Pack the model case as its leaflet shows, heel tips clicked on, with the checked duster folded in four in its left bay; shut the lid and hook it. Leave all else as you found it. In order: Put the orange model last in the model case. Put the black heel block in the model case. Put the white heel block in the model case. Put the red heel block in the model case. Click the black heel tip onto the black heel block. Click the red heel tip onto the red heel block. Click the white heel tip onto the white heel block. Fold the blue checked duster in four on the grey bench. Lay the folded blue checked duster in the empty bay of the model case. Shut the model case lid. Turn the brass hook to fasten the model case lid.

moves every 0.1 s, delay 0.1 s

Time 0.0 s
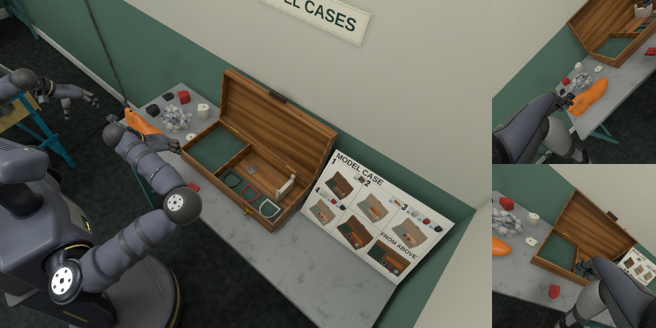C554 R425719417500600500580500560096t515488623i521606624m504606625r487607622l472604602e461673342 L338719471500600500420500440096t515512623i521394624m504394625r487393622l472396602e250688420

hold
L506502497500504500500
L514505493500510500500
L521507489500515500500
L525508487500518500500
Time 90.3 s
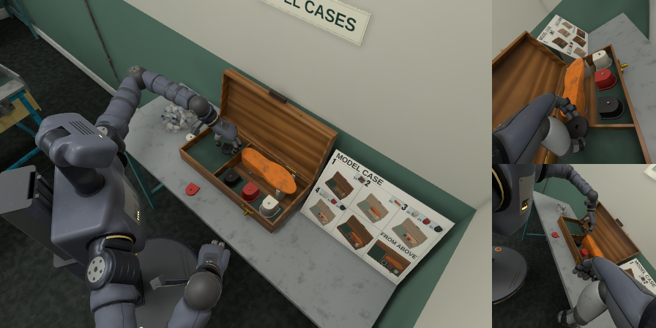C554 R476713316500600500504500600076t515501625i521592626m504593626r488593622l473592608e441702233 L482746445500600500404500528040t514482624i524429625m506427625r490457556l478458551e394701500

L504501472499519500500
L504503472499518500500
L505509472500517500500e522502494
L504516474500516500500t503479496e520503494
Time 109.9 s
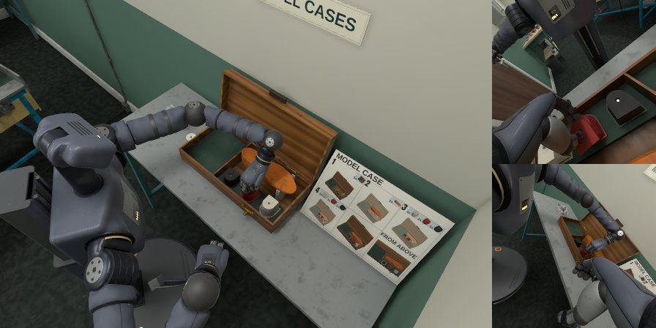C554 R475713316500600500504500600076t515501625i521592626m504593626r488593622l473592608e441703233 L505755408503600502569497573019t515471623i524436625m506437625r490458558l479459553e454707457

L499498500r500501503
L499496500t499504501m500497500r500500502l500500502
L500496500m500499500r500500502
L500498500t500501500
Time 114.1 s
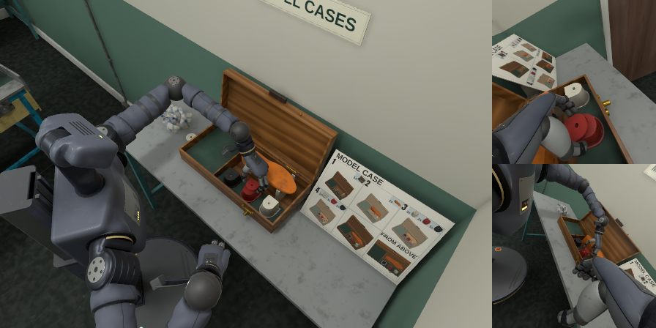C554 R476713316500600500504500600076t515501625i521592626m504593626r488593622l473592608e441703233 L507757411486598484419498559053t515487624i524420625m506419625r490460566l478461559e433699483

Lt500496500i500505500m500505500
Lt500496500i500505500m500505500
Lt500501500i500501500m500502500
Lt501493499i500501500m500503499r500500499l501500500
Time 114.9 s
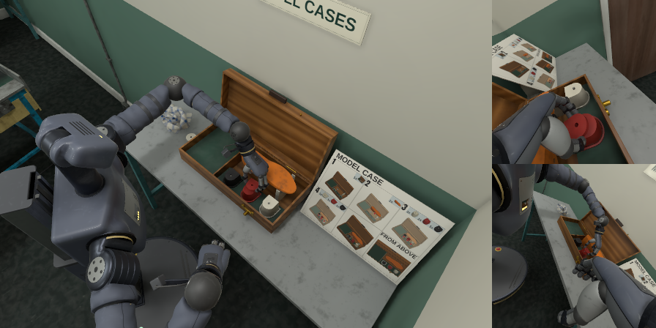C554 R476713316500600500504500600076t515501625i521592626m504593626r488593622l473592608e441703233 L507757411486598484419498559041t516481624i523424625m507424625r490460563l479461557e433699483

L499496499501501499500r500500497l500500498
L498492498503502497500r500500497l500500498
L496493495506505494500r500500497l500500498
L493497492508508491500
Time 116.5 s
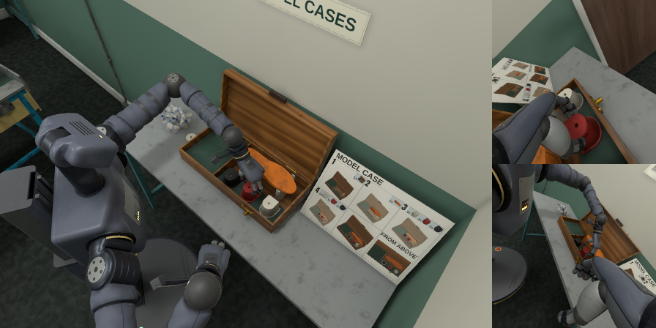C554 R476713316500600500504500600076t515501625i521592626m504593626r488593622l473592608e441703233 L504756408500600499431501572042t515482624i523425625m506425625r490458556l478458551e433695482

hold
Lt500484497i500507499m501507498r500499500
Lt500495500i500502500m500503500
Lt500501500i500499500m500499500r500501500
Lt500502500i499498500m499498500r500501500
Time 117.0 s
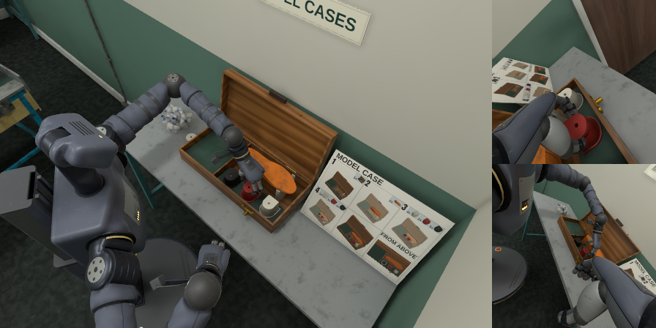C554 R476713316500600500504500600076t515501625i521592626m504593626r488593622l473592608e441703233 L504756408500600499431501572044t515483624i524425625m506424625r490457556l478458551e433695482

Lt500503500i500497500m500497500
L500501500t500503500i500497500m500497500
Lm500498500
Lm500499500r500502502l500501501
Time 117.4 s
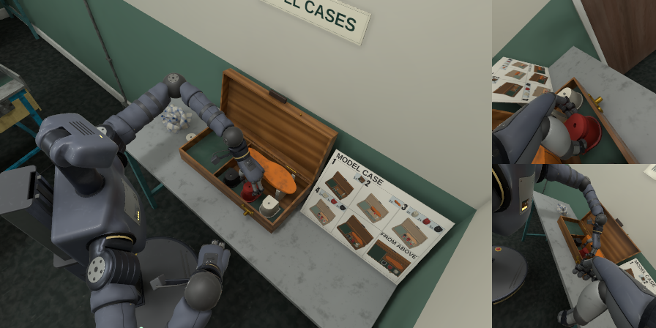C554 R476713316500600500504500600076t515501625i521592626m504593626r488593622l473592608e441703233 L504757408499600499431500572050t515486624i524421625m506421625r490458556l478458551e433695482

L500499500r500501506l501503503
L500494500i500499500r500501505l501502506
L500489500l501501504
L499487500501497499500r500500502l500500502
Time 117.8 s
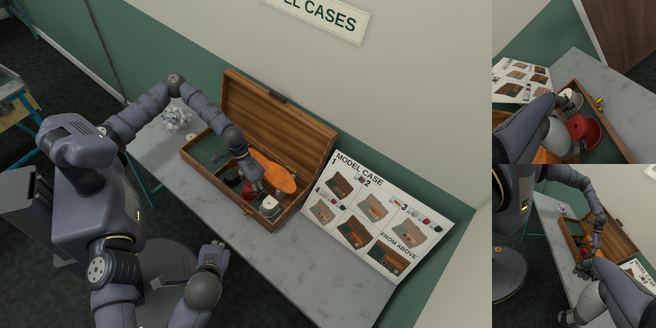C554 R476713316500600500504500600076t515501625i521592626m504593626r488593622l473592608e441703233 L504755408499600499430500572052t515487624i524420625m506420625r490460561l479460555e433695482

L499489499501496499500r500500502l500500502
L500493499501497500500r500500502
L500498500r500500502
Lr500500502l500500502
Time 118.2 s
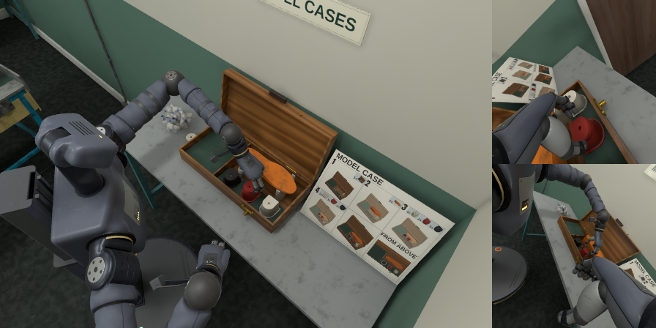C554 R476713316500600500504500600076t515501625i521592626m504593626r488593622l473592608e441703233 L504751408500600500427500569052t515487624i524420625m506420625r490460564l478460558e432692482

Lr500500502
Lt500496500i500504500m501504500
Lt500488500i500512500m501512500l501501501
Lt500488500m500512500
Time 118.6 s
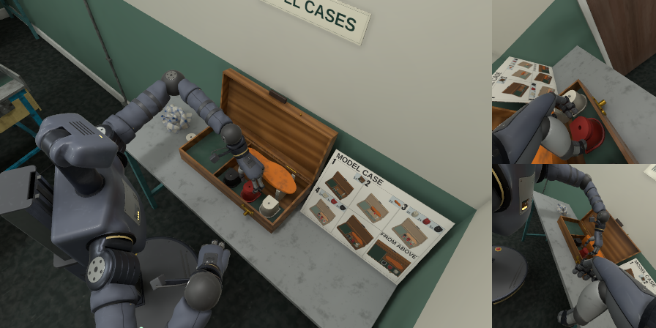C554 R476713316500600500504500600076t515501625i521592626m504593626r488593622l473592608e441703233 L504752408500600500427500569048t515485624i524422625m506422625r490460566l478460559e432692482

Lt500489500i500511500m500511500
Lt500497500i500504500
Lt500497500i500504500
Lt500498499i500501500m500502499
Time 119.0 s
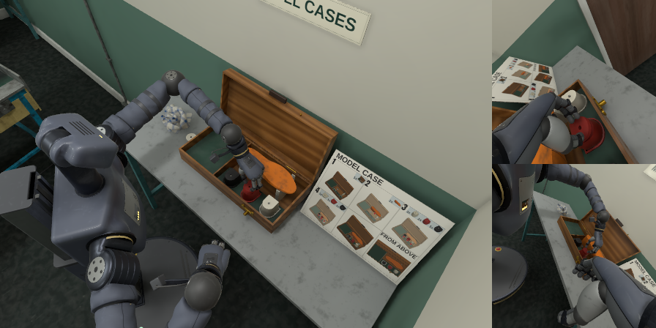C554 R476713316500600500504500600076t515501625i521592626m504593626r488593622l473592608e441703233 L504752408500600500427500569024t515474625i524434625m506435625r490460566l479461560e432692482

Lt501491498i500504499m500504498r500500499l500499498
Lt500497500i500501500m500501500r500499500l500500499
L500502500t501492498i499504499m500504499r500500498l500500498
L500505500t500503501i500498501m500498501r500500501l500500501
L500507500i500499501
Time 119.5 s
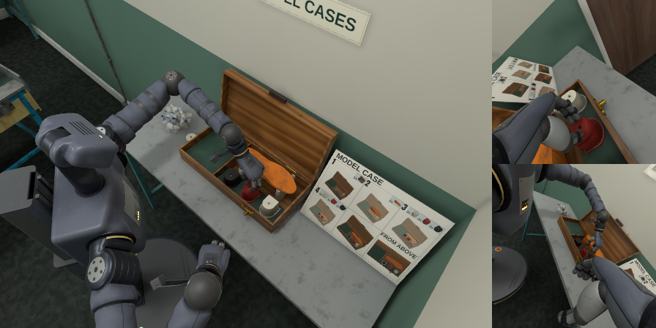C554 R476713316500600500504500600076t515501625i521592626m504593626r488593622l473592608e441703233 L504752408500600500427500569015t515468624i523437625m506438625r490460565l479461559e432692482

L500507500
L500508500
L499512500t499503501i501498500m500498501e501503500
L499515501e502504499
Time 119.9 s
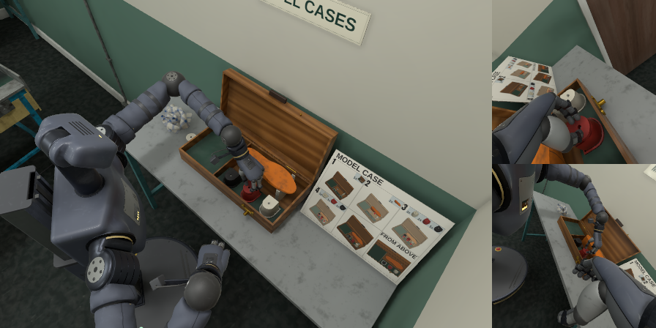C554 R476713316500600500504500600076t515501625i521592626m504593626r488593622l473592608e441703233 L504754407501600500427501569017t515469624i523437625m506437625r490460566l479461560e433693482

L499518501t500503501m500497501e502505499
L499520501t500503501i501496501e502506499
L500519501m500497501
Lt501504501
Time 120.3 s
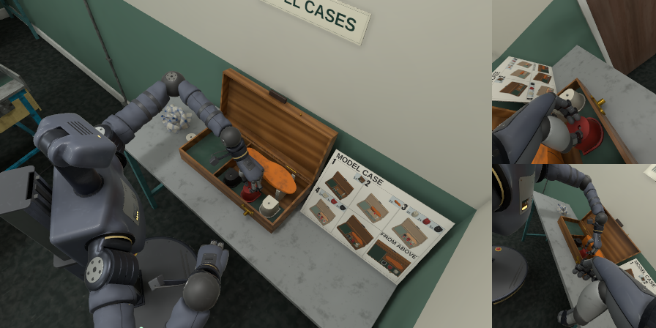C554 R475713316500600500504500600076t515501625i521592626m504593626r488593622l473592608e441703233 L504755407502600500427501569017t514469624i524438625m506436625r490460566l479461560e433693482

Li500496501m500498501
Li500495501
L499519502
L498516503t502510501i500489501m500492501
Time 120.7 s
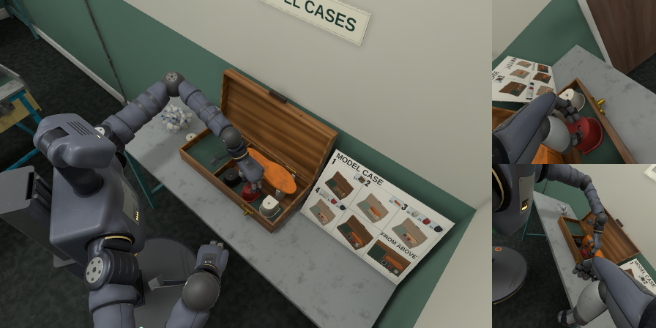C554 R475713316500600500504500600076t515501625i521592626m504593626r488593622l473592608e441703233 L504755407501600500427501569018t514470624i523437625m506436625r490460566l479461560e433693481

L495504508500503501500t502521501i500479501m500482501
L489491514500508501500t503531501i500471500m500474500
L483486523499513500500t501524500i500472499m500475499
L476487529499517500500t499505499i500493499m500492499
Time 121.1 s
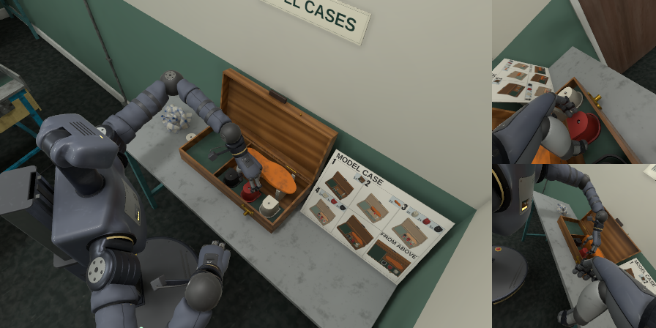C554 R476713316499600500504500600076t515501625i521592626m504593626r488593622l473592608e441703233 L501753411500600500433500574064t516492625i523413626m506415626r490460566l479461560e430694484

L472494532500518500500t499495500i500506500m500504500
L473499533500519500500i500510501m500508501e472510517
L474501533500519500500e475507513
L474501532500519501500
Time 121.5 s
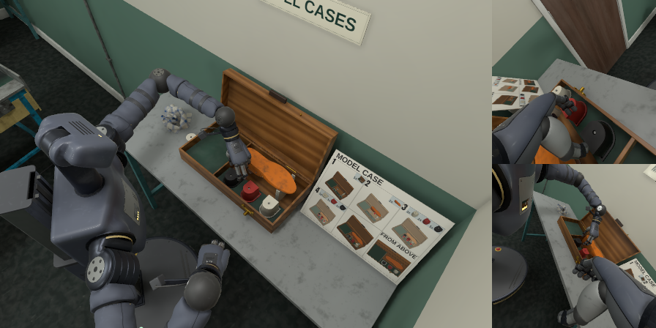C554 R476713316500600500504500600076t515501625i521592626m504593626r488593622l473592608e441702233 L490750425501600500456500590062t515491624i523415625m506415625r490460566l479461560e418698492

L474500532500519501500
L474499533500519500500
L474500533500519500500
L474500533500519500500e481502506
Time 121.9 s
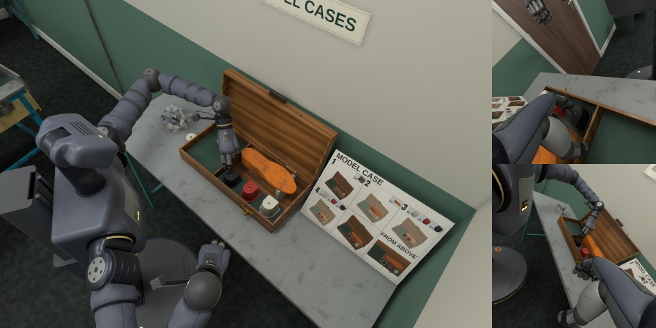C554 R476713316500600500504500600076t515501625i521592626m504593626r488593622l473592608e442703233 L478750439501600500482501598060t515491625i523416626m506416626r490460566l479461560e407701497

L474501533501519501500e482499505
L474500533501519501500
L474500532501519501500
L474500532500519500500
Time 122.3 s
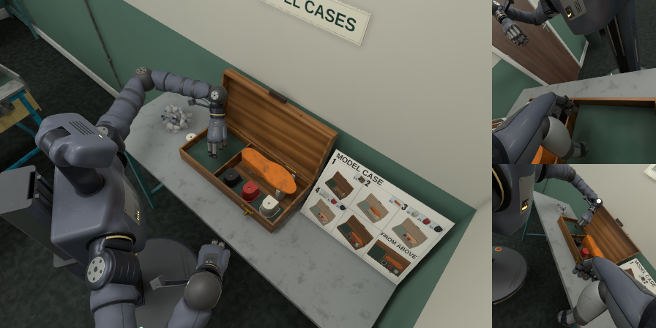C554 R476713316500600500504500600076t515501625i521592626m504593626r488593622l473592608e441703233 L467750453500600500510500599060t515491625i523416626m506416626r490460566l479461560e399702499

L474500533500519500500
L474500533501519501500
L474501532501519501500
L474501532501519501500
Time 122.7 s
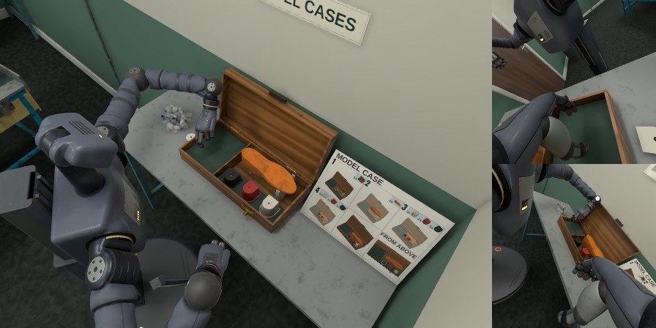C554 R476713316500600500504500600076t515501625i521592626m504593626r488593622l473592608e441702233 L455750467500600499538500593060t515491625i523416626m506416626r490460566l479461560e392703500

L474500533501519500500e486498501
L474501533501519500500e487498501
L474504533501519500500e487500501
L475511531501519501500e487501500
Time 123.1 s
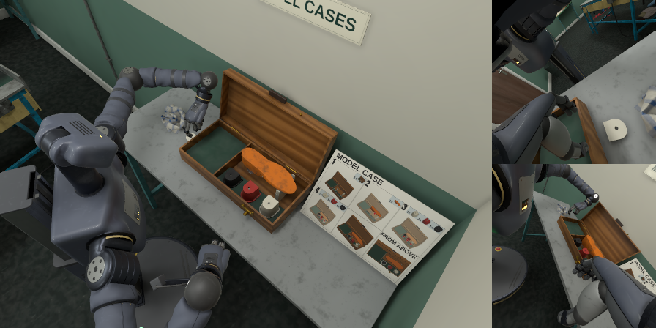C554 R476713316500600500504500600076t515501625i521592626m504593626r488593622l473592608e441702233 L444751480501600499562500578060t515491625i523416626m506416626r490460566l479461560e386703501

L481526524501514501500
L488539516501509501500
L494540508500505500500
L498533503
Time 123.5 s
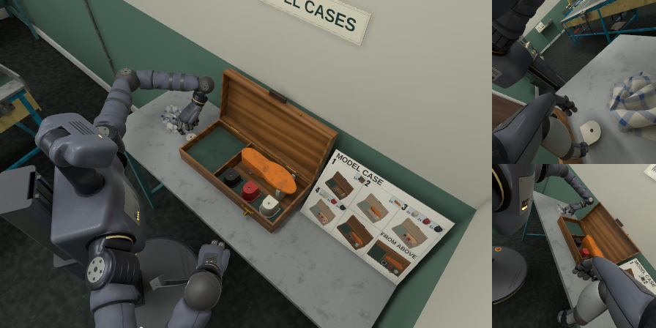C554 R476713316500600500504500600076t515501625i521592626m504593626r488593622l473592608e441703233 L436763490500600500576500566060t515491625i523416626m506416626r490460566l479461560e381705501

L500519500
L501507499501500500500
hold
L500499500
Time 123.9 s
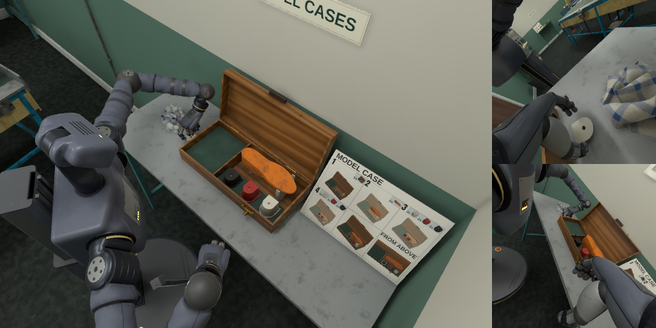C554 R476713316500600500504500600076t515501625i521592626m504593626r488593622l473592608e441702233 L436770490500600500576500565060t515491625i523416626m506416626r490460566l479461560e382707501

hold
hold
L500508500
L500517500
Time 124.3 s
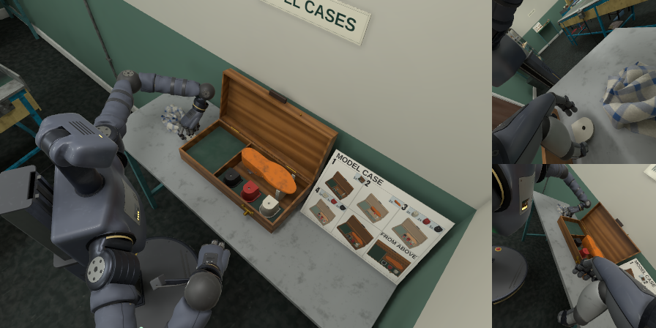C554 R476713316500600500504500600076t515501625i521592626m504593626r488593622l473592608e441703233 L436770490500600500576500565060t515491625i523416626m506416626r490460566l479461560e382707501

L500520500
L500516500
L500509500
hold
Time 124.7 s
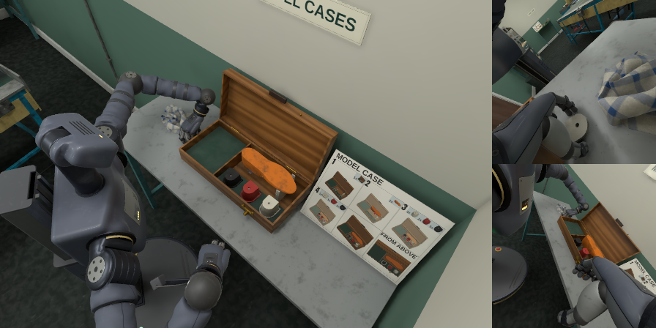C554 R476713316500600500504500600076t515501625i521592626m504593626r488593622l473592608e441703233 L436777490500600500576500565060t515491625i523416626m506416625r490460566l479461560e383709501

Lt500495500i500502500m500503500r500500499
L500503500t500488499i500506499m500506499r500500497l500500497
Lt501481498i500509499m500509498
Lt501479497i499511499m500510498r500500497l501500497
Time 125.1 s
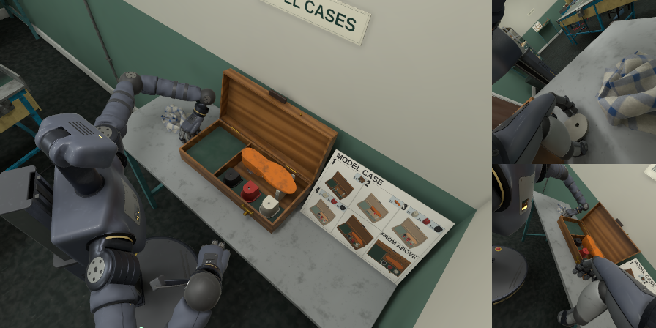C554 R476713316500600500504500600076t515501625i521592626m504593626r488593622l473592608e441703233 L436777490500600500576500565052t515487624i523419625m506420625r490460564l479461558e384709501

L499499500t501481497i499510499m500510499r500500497l501499498
L499484500i499511499m500511499r500500497l501499498
L500465500t500484497i500511499m500512498r500500497l500500498
L500452500t500482497r500500497l500500498
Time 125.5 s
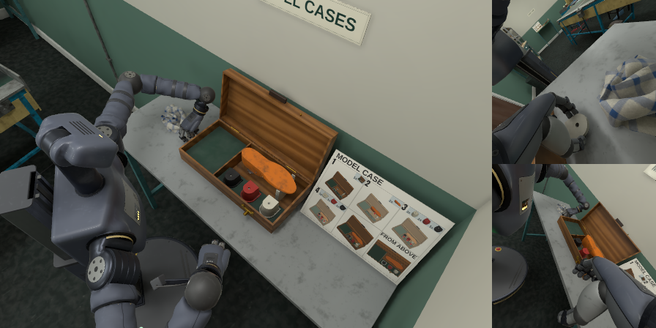C554 R476713316500600500504500600076t515501625i521592626m504593626r488593622l473592608e441703233 L436773490500600500576500565041t516480624i523425625m506424625r490460561l479460555e383708501

Re500500499 L501447498500499500500t501481496l500500498e496487500
L507449492500496500500r500499497l500499498e503485499
L514456484500492501500e510484499
L523472473500487501500
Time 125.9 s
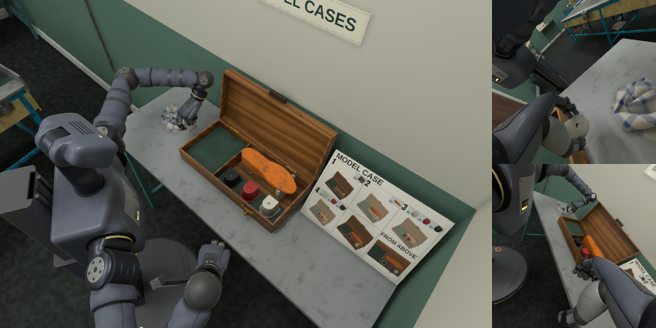C554 R476713316500600500504500600076t515501625i521592626m504593626r488593622l473592608e441702233 L438751488501600500573499568040t515481624i524426625m507425625r491459558l479459552e381703501

L530487465500483500500r499499499l500499499
L534496461499481500500
L534499461499481500500
L534501461500481500500r500498499e524495496
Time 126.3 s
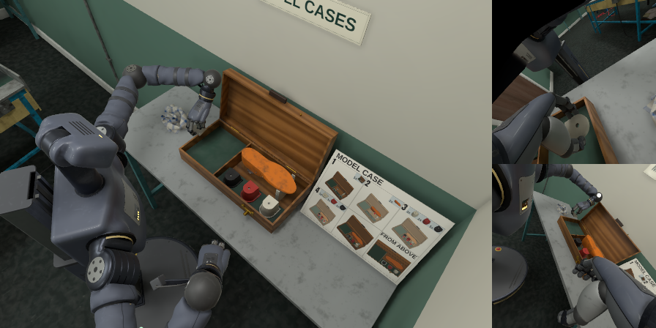C554 R476713316500600500504500600076t515501625i521592626m504593626r488593622l473592608e441702233 L451745473499600500554500584040t515481624i524426625m507425625r490458556l478458551e390700500

L534501460500481499500
L534500460499481499500
L533501461499481499500
L534501461500481499500e523495493
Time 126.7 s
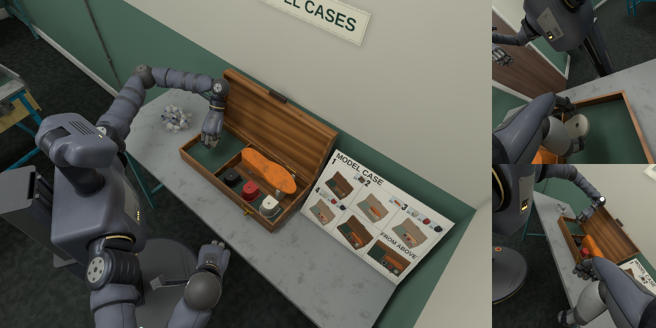C554 R476713316500600500504500600076t515501625i521592626m504593626r488593622l473592608e441702233 L465746456499600500529500596040t515481624i524426625m507425625r490457556l478458551e400699498

L534501461500481499500
L534500460500480499500
L534501460500480499500
L534501461499481499500e526496488
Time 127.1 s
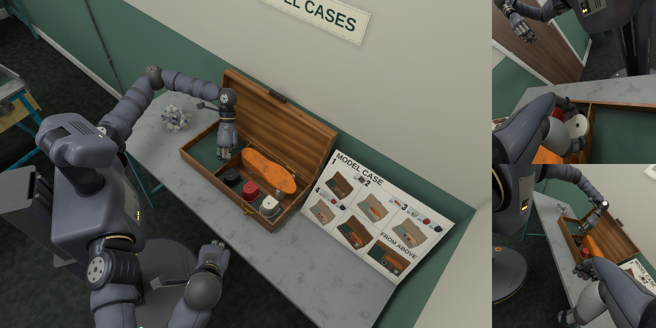C554 R476713316500600500504500600076t515501625i521592626m504593626r488593622l473592608e441703233 L480746439499600501501499600040t515481624i524426625m507425625r490457556l478458551e411697495

L535500461499481499500e528492485
L535500461500481499500e528490483
L534501461500481499500e527491482
L534501461500481499500e528490479
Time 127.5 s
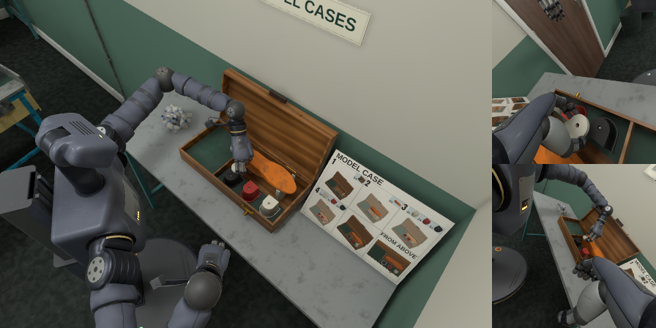C554 R476713316500600500504500600076t515501625i521592626m504593626r488593622l473592608e441703233 L494746422499600500473500596040t515481624i524426625m507425625r490457556l478458551e423694489

L534500461500481499500e530489475
L534500461500481499500e529485472
L534500460500480499500
L534502461500481498500t503481496
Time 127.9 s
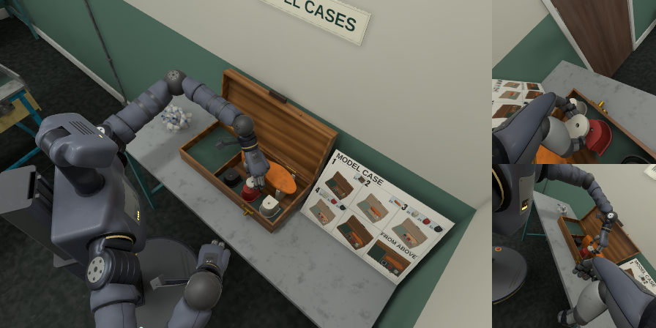C554 R476713316500600500504500600076t515501625i521592626m504593626r488593622l473592608e441702233 L509746406498600500447500585040t515481624i524426625m507425625r490457556l478458551e436688478

L532504464500482498500
L525511472500486499500
L517516481500491499500e516498476
L509513491500495499500e508498487
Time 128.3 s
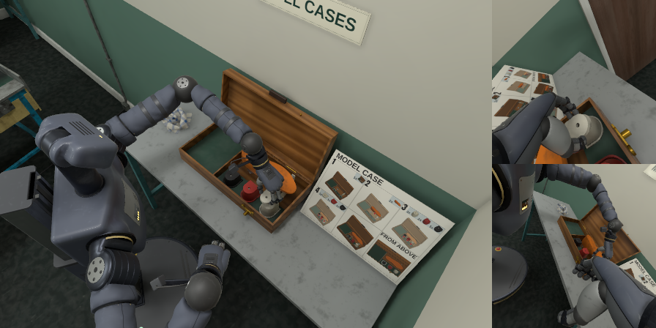C554 R476713316500600500504500600076t515501625i521592626m504593626r488593622l473592608e441702233 L521749392499600499429500571040t517481624i524425625m507425625r490457556l478458551e447684464

hold
hold
Lt499481496
hold
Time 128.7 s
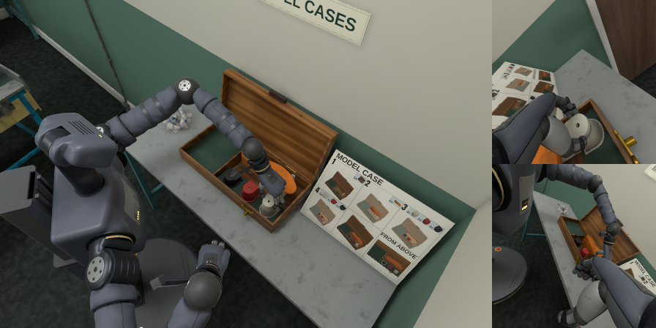C554 R476713316500600500504500600076t515501625i521592626m504593626r488593622l473592608e441702233 L522751391500600499427500568041t518481624i524425625m506425625r490457556l478458551e449683461

L501501501501502500500
L501502502501504500500
L500503502500504499500
L500504502
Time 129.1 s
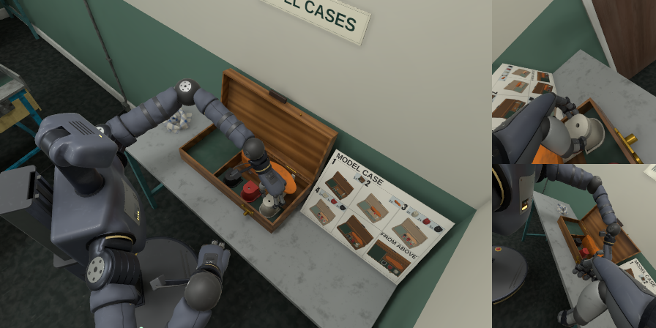C554 R476713316500600500504500600076t515501625i521592626m504593626r488593622l473592608e441702233 L523751391500600500430500571042t516482624i524425625m506425625r490457556l478458551e449685461

L500504501500501500500
L500503500
hold
hold
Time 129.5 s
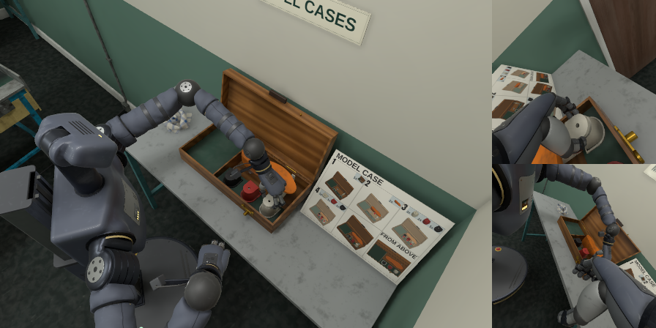C554 R476713316500600500504500600076t515501625i521592626m504593626r488593622l473592608e441702233 L523753391500600500431500572042t516482624i524425625m506425625r490457556l478458551e449686461

Lt500490499i499505500m500505499
Lt501500500i500501500m500501500
Lt500501500i500499500m500499500
Lt500502500i500497500m500497500
Lt500503500i500496500m500496500
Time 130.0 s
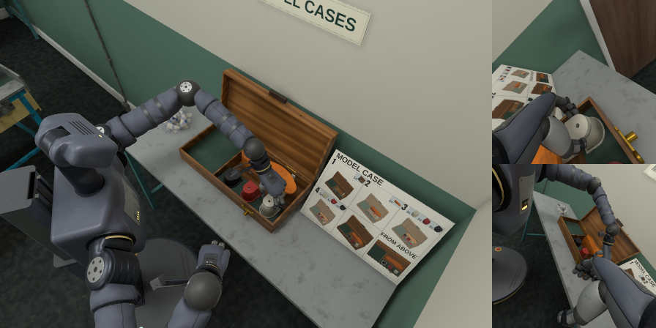C554 R476713316500600500504500600076t515501625i521592626m504593626r488593622l473592608e441702233 L523753391500600500431500572046t516484625i524424626m507423625r490457556l478458551e449686461

Lt500503500
Lr500501502l500501501
Lt499501500r500502504l501502503
L500497500r500503505l501503504
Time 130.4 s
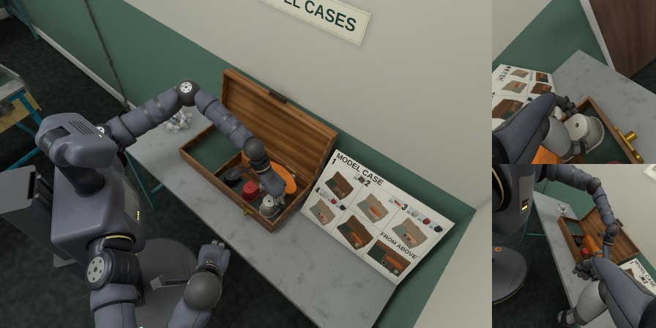C554 R476713316500600500504500600076t515501625i521592626m504593626r488593622l473592608e441702233 L523753391500600500431500572052t516487625i524420626m507420625r490458557l478459552e449686461

L500492500r500501506l500501505
L499489499500498500500
L499489498500496500500r500500504l500500503
L499493498500496500500
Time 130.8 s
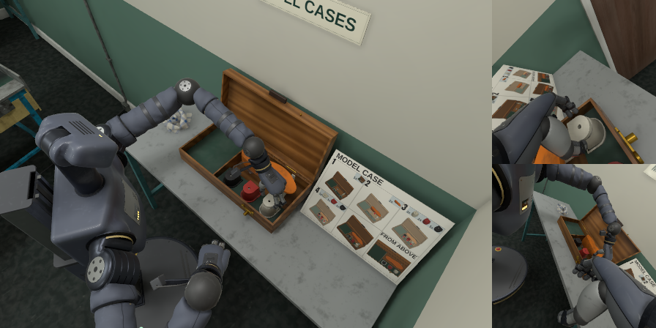C554 R476713316500600500504500600076t515501625i521592626m504593626r488593622l473592608e441702233 L522750391500600500429500571052t515487625i524420626m507420625r490459563l478461557e449685461

Lr500500502l501500502
hold
Lr500500501
hold
Lt500492500i500509500m500508500
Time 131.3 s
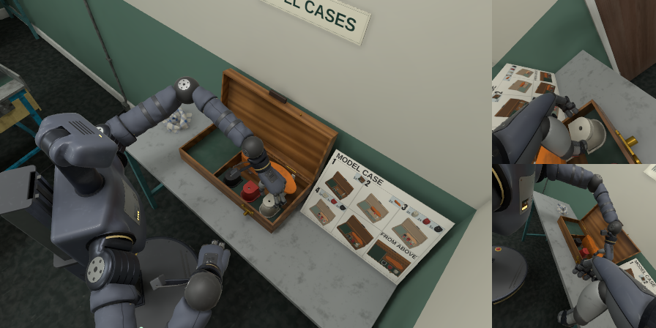C554 R476713316500600500504500600076t515501625i521592626m504593626r488593622l473592608e441702233 L522749391500600500427500569052t515487625i524420626m507420625r490460566l479461559e448683461

Lt500488500i500512500m500512500
Lt500488500i499513500m500512500
Lt500490500i499506500m500505500
Lt500496500i500504500m500505500
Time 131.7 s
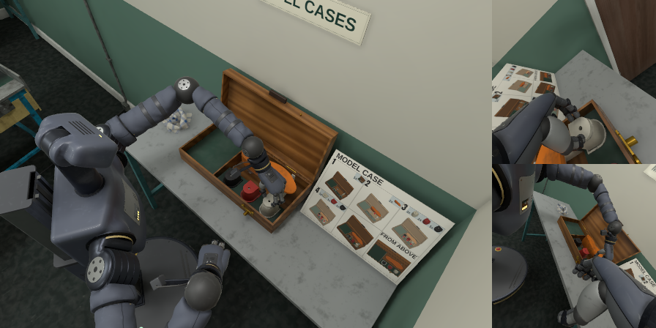C554 R476713316500600500504500600076t515501625i521592626m504593626r488593622l473592608e441702233 L522749391500600500427500569029t515476625i524433626m507432625r490460566l479461559e448683461

Li500501500m500501500
Lt500495498i500504499m500504499r500500499
Lt500498500i500501500m500502500r499500500
L499501500t500493498i500504499m500503499r500500499l500500499
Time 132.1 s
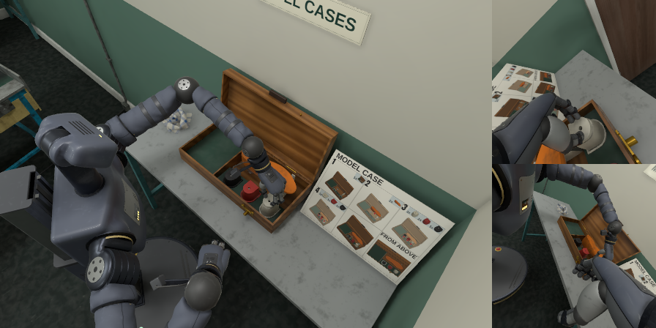C554 R476713316500600500504500600076t515501625i521592626m504593626r488593622l473592608e441702233 L522749391500600500427500569020t515470624i524436625m507435625r490460566l479461559e449683461

L499504500t501488497i499506498m499506498r500500497l500500497
L500506500t500501500i500499500m500499500r500500501l500500501
L500506500m500498501l500500501
L500507500t499508502r500500502
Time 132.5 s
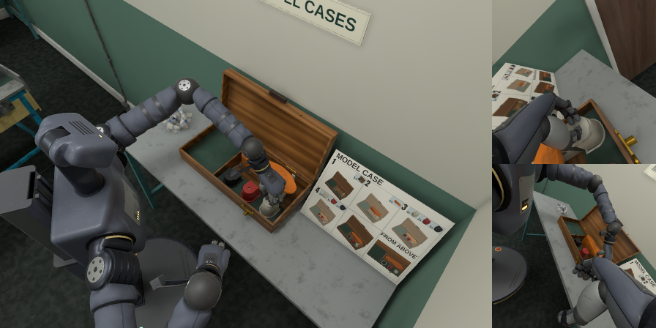C554 R476713316500600500504500600076t515501625i521592626m504593626r488593622l473592608e441702233 L522750391500600500427500569012t516465623i523439625m506438624r490460565l479461559e449683461

L499509500
L499512501t499504501i500498501
L500516502t499505501m500498501e502503498
L500518502i500497501
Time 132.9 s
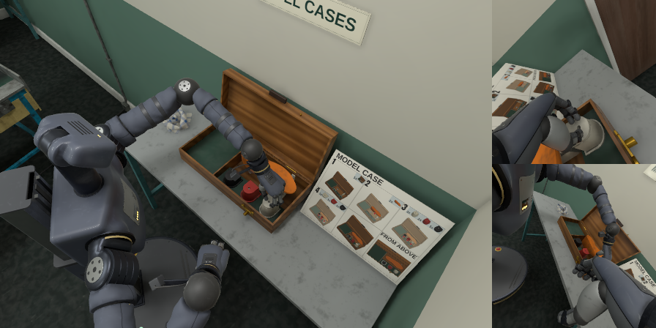C554 R475713316500600500504500600076t515501625i521592626m504593626r488593622l473592608e441702233 L522752390501600500427501569015t516468623i523438625m506437624r490460566l478461559e449684461

L500517502t499506502
L500518502t499506502i501496501
L500518502501500502500t499507502
Lt499508502i501495501
